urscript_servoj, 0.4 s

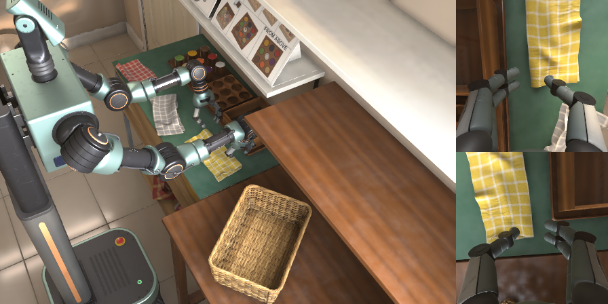R joints 41 -7 52 13 -87 2, 638 -103 78, 7 31 -95, 100 2 8, 40, tips 0 -29 146, 12 28 147, -12 28 146. L joints 35 -8 62 11 -91 5, 615 93 79, 8 -31 -95, -100 -1 -8, 40, tips 0 29 145, 12 -28 146, -12 -28 146. Torso joints 766. Base. Camera -31 -1118 1484, 34 56 -76, 87 -49 3
servoj([0.7129, -0.1156, 0.9121, 0.2207, -1.5252, 0.0435]) # right
rq_move(174) # right
set_thumb([0.000, -0.029, 0.146]) # right
set_index([0.012, 0.028, 0.147]) # right
set_middle([-0.012, 0.028, 0.146]) # right
servoj([0.6150, -0.1457, 1.0747, 0.1905, -1.5861, 0.0839]) # left
rq_move(174) # left
set_thumb([0.000, 0.029, 0.145]) # left
set_index([0.012, -0.028, 0.146]) # left
set_middle([-0.012, -0.028, 0.146]) # left
set_torso([0.766])
set_base([0.000, 0.000, 0.0000])

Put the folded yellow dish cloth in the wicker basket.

servoj([0.7118, -0.1156, 0.9306, 0.2204, -1.5412, 0.0467]) # right
set_middle([-0.012, 0.027, 0.146]) # right
servoj([0.6155, -0.1476, 1.0859, 0.1891, -1.5975, 0.0869]) # left
rq_move(175) # left
set_middle([-0.012, -0.027, 0.146]) # left
set_torso([0.750])
set_base([0.000, 0.000, 0.0005])
